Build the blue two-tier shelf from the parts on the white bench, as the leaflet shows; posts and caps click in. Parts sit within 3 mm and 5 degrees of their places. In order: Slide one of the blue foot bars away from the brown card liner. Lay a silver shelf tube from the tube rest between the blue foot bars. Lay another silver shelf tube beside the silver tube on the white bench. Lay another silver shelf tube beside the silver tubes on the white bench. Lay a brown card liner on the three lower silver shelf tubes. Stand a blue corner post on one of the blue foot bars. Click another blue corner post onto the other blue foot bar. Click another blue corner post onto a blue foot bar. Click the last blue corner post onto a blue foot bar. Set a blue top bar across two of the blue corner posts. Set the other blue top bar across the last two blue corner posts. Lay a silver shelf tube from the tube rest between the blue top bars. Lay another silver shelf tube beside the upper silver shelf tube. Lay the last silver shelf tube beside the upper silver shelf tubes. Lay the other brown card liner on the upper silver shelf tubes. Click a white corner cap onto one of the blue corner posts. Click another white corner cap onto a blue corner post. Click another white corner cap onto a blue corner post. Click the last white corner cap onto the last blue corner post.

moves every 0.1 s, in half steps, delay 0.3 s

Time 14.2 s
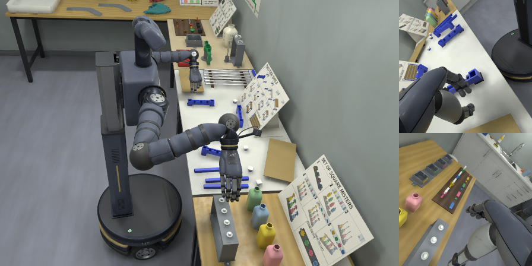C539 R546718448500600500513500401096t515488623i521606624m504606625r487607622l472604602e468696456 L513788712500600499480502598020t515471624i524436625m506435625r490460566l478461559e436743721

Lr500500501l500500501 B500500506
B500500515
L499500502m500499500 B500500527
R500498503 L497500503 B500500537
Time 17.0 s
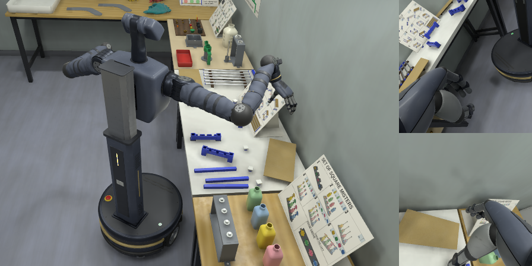C539 R617718578500600501583500445096t515488623i521606624m504606625r487607622l472604602e560696526 L396787727501600500413501549020t515470624i524436626m506436625r490460566l479461560e340743676

R500500497 B551500500
B543500500
B531500500
B515500500
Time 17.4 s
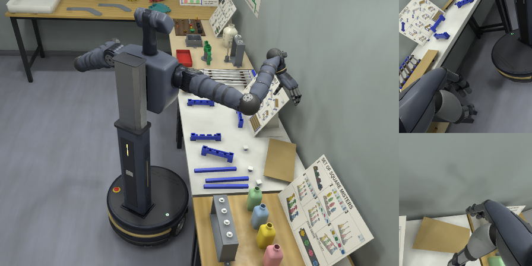C539 R628718600500600500584500445096t515488623i521606624m504606625r487607622l472604602e571696546 L407788748501600499413501549020t515470624i524436626m506436625r490460566l479461560e350743695

B503500497
L495496493 B499500490
B499500480
R502502501 L503500503 B500500470
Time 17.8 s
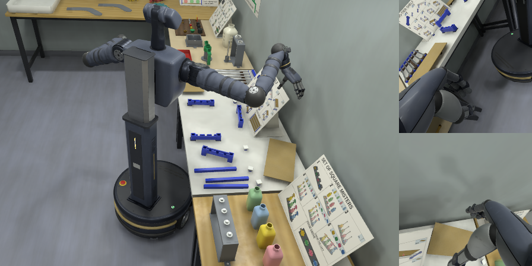C539 R635719613499600499584500445096t515488623i521606624m504606625r487607622l472604602e577696558 L414789761501600499413501549020t515470624i524436626m506436625r490460566l479461560e357743708

R503502503 B500500462
L503500500 B500500454
R500498494 B500500446
B500500439
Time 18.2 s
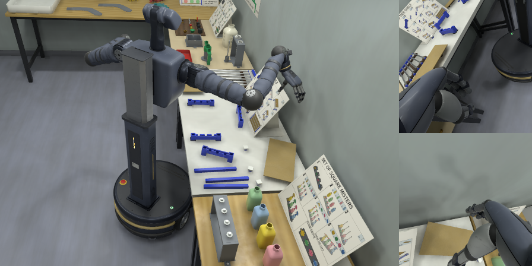C539 R633718601500600500580500440096t515488623i521606624m504606625r487607622l472604602e573696551 L421788762501600499416501554020t515470624i524436626m506436625r490460566l479461560e361743713

R498500499 L502500501 B500500434
B500500430
B500500426
R500500497 B500500422
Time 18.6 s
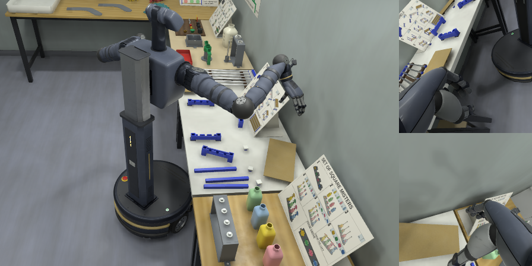C539 R627718573500600500570500428096t515488623i521606624m504606625r487607622l472604602e560696534 L444788766501600499426501567020t515470624i524436626m506436625r490460566l479461560e377743727

R500500497500502500500 B500500420
B500500420
B500500421
L500500500 B500500422
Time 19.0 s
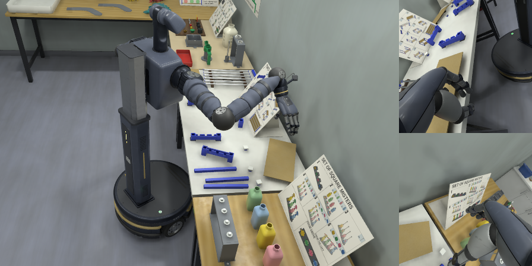C539 R612718536500600500552500414096t515488623i521606624m504606625r487607622l472604602e537696513 L476788766501600499443501582020t515470624i524436626m506436625r490460566l479461560e403743743

B500500424
B500500427
B500500432
B500500439
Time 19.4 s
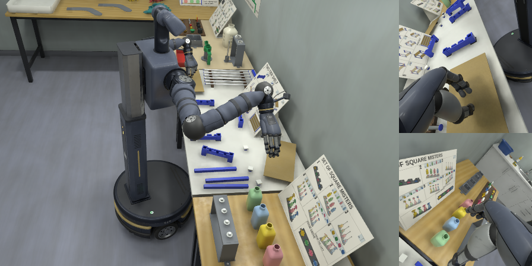C539 R586718502500600500529500404096t515488623i521606624m504606625r487607622l472604602e507696497 L510788757500600499464501593020t515470624i524436626m506436625r490460566l479461560e433743753

R500500503 B500500446
L499500502 B500500452
R502500501 B500500460
B500500469
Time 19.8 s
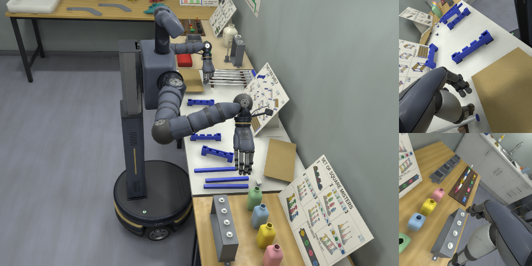C539 R560718480500600500510500401096t515488623i521606624m504606625r487607622l472604602e480696490 L535788745500600499482501598020t515470624i524436626m506436625r490460566l479461560e461743755

R502498501 L499500502 B500500478
R502498501 B500500487
R503500503500498500500 L499500502
L499500502
